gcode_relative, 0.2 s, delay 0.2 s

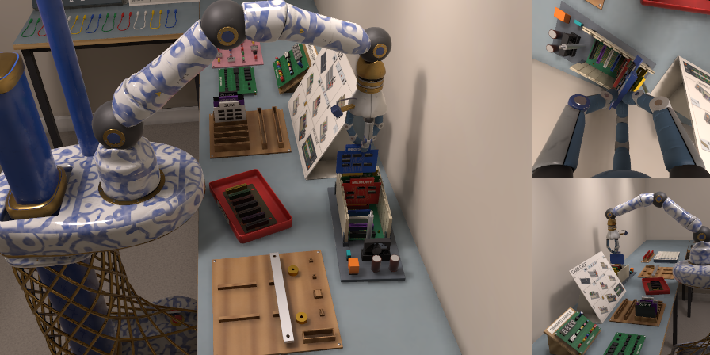R 625 8 221, -3 -5 -100, 7 100 -5, 5, tips 0 -13 146, 7 6 144, -7 6 144. Base. Camera 320 -1063 1003, 5 78 -63, 100 -9 -3

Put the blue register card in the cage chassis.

G91 G1 X1.7 Y-3.0 Z-11.0 A0.2 B0.1 C-0.1 S0.0
